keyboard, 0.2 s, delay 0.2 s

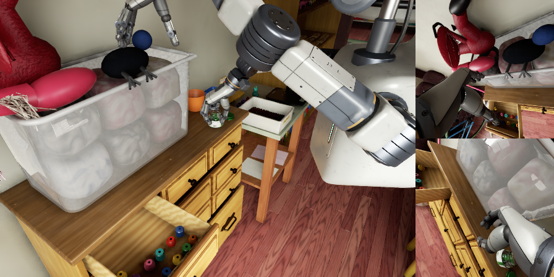R 28 496 856, 2 100 -1, -100 2 2, 27, tips 15 27 123, 23 69 125, 6 70 124, -10 40 65, -21 39 59. L -136 169 665, 0 100 0, 100 0 -7, 96, tips 15 12 123, 21 -106 124, 4 -106 125, -13 -107 122, -28 -104 102. Camera 771, 0 56 83, 100 0 0

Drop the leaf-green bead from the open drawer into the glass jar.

R> a14 f16 s41 z8
